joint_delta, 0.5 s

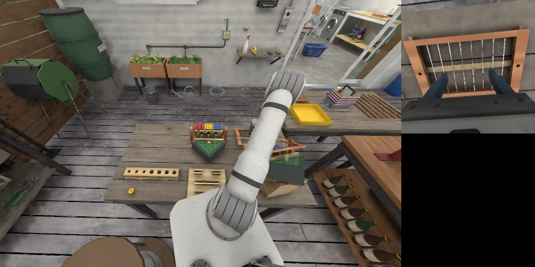R joints 46 51 90 0 39 -28, 472 -433 64, 0 0 -100, -32 -95 0, 83. Torso joints 562. Base. Head -17 50. Camera -3 127 789, 62 -19 -76, -29 -96 0

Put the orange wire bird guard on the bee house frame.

R500538492500469500500
